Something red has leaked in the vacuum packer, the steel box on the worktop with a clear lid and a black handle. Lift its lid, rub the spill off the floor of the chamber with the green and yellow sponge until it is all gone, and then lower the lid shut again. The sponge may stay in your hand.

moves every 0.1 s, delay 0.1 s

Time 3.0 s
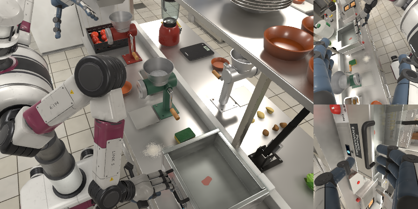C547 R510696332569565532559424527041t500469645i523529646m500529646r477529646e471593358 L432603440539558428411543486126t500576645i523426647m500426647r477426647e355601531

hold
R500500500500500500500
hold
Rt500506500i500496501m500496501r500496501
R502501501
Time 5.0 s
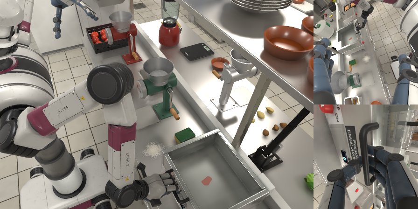C547 R519705336569564532558424527000t500490646i523507647m500507647r477507647e476600360 L432603440539558428411543486126t500576645i523426647m500426647r477426647e355601531

R500490500t500515492i500494497m500493497r500494497
R501477501t500516492i500494498m500493497r500494497
R502464501500499499500
R505454503501498499500e474469510
R508445504502498500500r500495498e469468513
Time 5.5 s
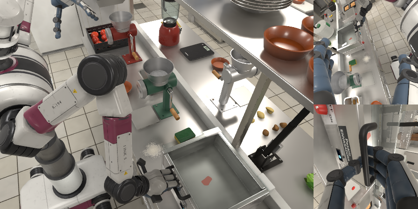C547 R520698336569564532558423527000t500491644i523504645m500505645r477505645e472594361 L433603440539558428411543486126t500576645i523426647m500426647r477426647e355601531

R512442506r500496499e465469513
R515443507501499500500
R518445509501498499500
R522446511501498499500
R525449512502498500500i500495498
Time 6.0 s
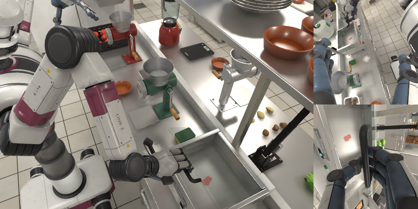C547 R528668340568563536557423527000t500492644i523504646m500505645r477503645e455580368 L433603440539558428411543486126t500576645i523426647m500426647r477426647e355601531

R528451514502498500500
R530454515
R533456516502498499500m500494497
R535460517i500495497
R537463518502498499500m500494498
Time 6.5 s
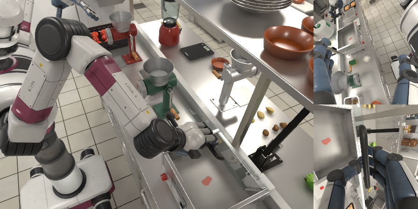C547 R542647347567563540557422527000t500492644i523504646m500505646r477502645e450577372 L433603440539558428411543486126t500576645i523426647m500426647r477426647e355601531

R535471518t500507497i500498499m500497499r500499500
R530477515501499499500t500499500i500501500m500501500r500501500
R521483511501499499500t500498500i500502500r500503500
R513489507t500499499i500504500m500503499r500504500
R507496504t500501498i500505500m500505500r500505500
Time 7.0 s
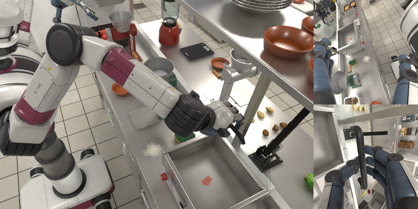C547 R559634354566562543556422526001t500486646i523504646m500506646r477502645e455580371 L432603440539558428411543486126t500576645i523426647m500426647r477426647e355601531

R503499503t500497498i500511501m500510501r500511501
Rt500489498i500516501m500517501r500519502
Rt500485498i500517501m500517501r500520502
Rt500485498i500514500r500515501
Rt500493499m500507500
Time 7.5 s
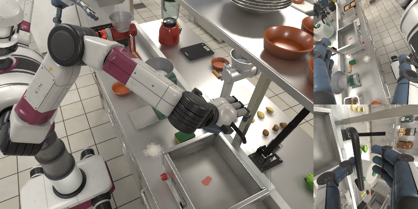C547 R561632356566561543556421526028t500475645i523520647m500521646r477520646e456581371 L432603440539558428411543486126t500576645i523426647m500426647r477426647e355601531

Rt500500501
R500502499t500503501
R500502499r500501500
hold
R500501499
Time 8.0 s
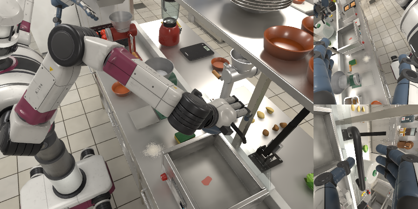C547 R561633355566561543556421526040t500470645i523528647m500528646r477528647e456581371 L432603440539558428411543486126t500576645i523426647m500426647r477426647e355601531

hold
hold
R499500500
R498500499
R496499498
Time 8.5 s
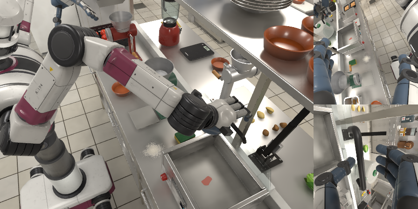C547 R561633355566561543556421526040t500470645i523528647m500528646r477528647e456581371 L432603440539558428411543486126t500576645i523426647m500426647r477426647e355601531

R494499497
R492497495
R489495493
R484495492501499500500
R479496491502498499500t500496500i500504500m500505500r500504500
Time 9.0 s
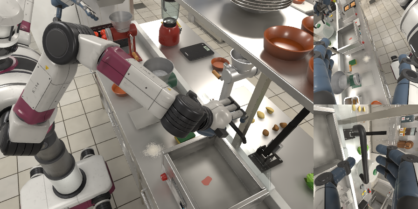C547 R557632353566561543556421526040t500470645i523528647m500528646r477528647e453579371 L432603440539558428411543486126t500576645i523426647m500426647r477426647e355601531

R475501490503497498500t500487500i500513500m500513500r500513500
R472508491504496497500t500479500i500521500m500521500r500521500
R469517493506495496500t500480500i500519500m500519500r500519500
R467525495508493495500
R466535497510491494500e503497471
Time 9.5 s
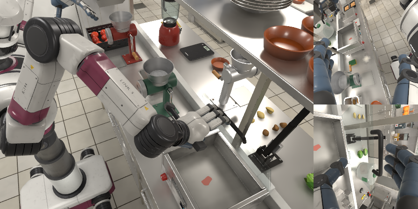C547 R542636349567553552549416523078t500452645i523547647m500548647r477547647e447573366 L432603440539558428411543486126t500576645i523426647m500426647r477426647e355601531

R466542500511491493500
R468545504511493494500
R470545509511495495500
R473545515510499497500
R476544520510503499500
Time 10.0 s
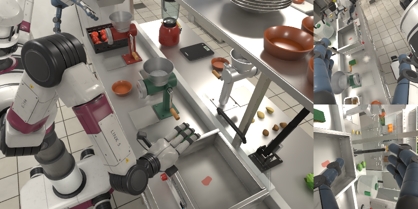C547 R524657351565533568536407511085t500448645i523550647m500551646r477550647e452575349 L432603440539558428411543486126t500576645i523426647m500426647r477426647e355601531

R479543527510507502500
R482542533510510504500
R485541537509513505500
R486540540509515506500e529529511
R486540540509516507500e532535515
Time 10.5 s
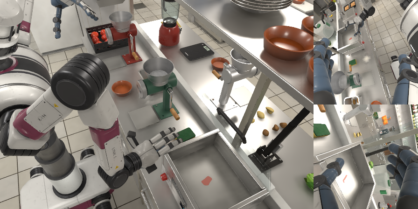C547 R515679368575524561540409487085t500447645i523550647m500551646r477550647e465585343 L432603440539558428411543486126t500576645i523426647m500426647r477426647e355601531

R486541540509516507500e533542517
R486541540509516506500
R487540540509516506500
R488539540509516507500
R488538539509515508500
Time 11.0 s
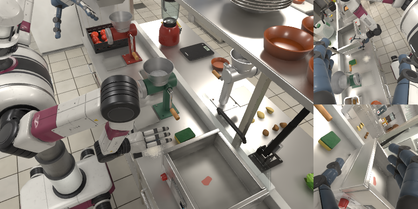C547 R508701389588525540542419460086t500447645i523550647m500551646r477550647e482609353 L432603440539558428411543486126t500576645i523426647m500426647r477426647e355601531

R491536536509514508500
R496533532509512510500
R503529526509510512500
R508525521509509513500
R514521516509507515500
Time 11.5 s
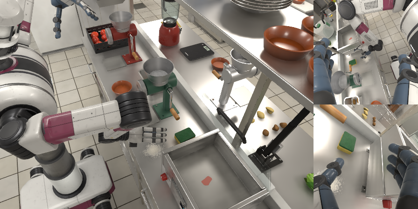C547 R507719405590536524543435438086t500447645i523550647m500551646r477550647e488631363 L432603440539558428411543486126t500576645i523426647m500426647r477426647e355601531

R518518513509504516500
R522516510509503517500
R523515508509503518500
R523515507509503517500
R522514507509503517500
